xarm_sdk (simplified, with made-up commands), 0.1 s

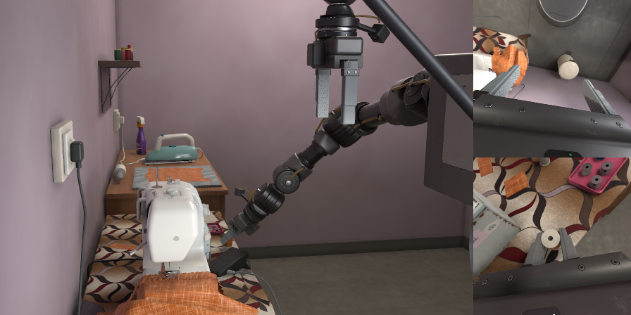R 452 -775 766, 55 -43 -72, -62 -79 0, 26. L 387 -20 1224, 0 0 -100, 0 100 0, 110. Camera 689 804 1293, -16 -97 -16, -99 17 0
right.set_servo_cartesian([451.7, -774.9, 766.5, -179.7, -44.1, -38.4])
right.set_gripper_position(201)
left.set_servo_cartesian([386.6, -20.3, 1224.4, 180.0, 0.0, -180.0])
left.set_gripper_position(850)

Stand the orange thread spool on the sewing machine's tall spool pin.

right.set_servo_cartesian([451.9, -775.1, 777.1, -179.7, -44.1, -38.5])
right.set_gripper_position(165)
left.set_servo_cartesian([386.7, -20.5, 1224.4, 180.0, 0.0, -180.0])
